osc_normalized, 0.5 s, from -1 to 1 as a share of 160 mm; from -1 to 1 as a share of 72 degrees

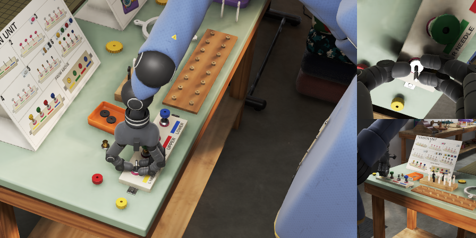R 536 237 886, 0 0 -100, -81 -58 0, 11, tips 0 -20 158, 15 14 160, -15 14 160. Base. Camera -86 1071 2071, 37 -62 -69, -82 -56 6

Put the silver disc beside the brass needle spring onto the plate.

[0.000, 0.000, 0.000, 0.000, 0.000, 0.000, 0.65, 0.000, -0.081, 0.023, 0.000, 0.089, 0.012, 0.000, 0.092, 0.013, 0.000, 0.000, 0.000]
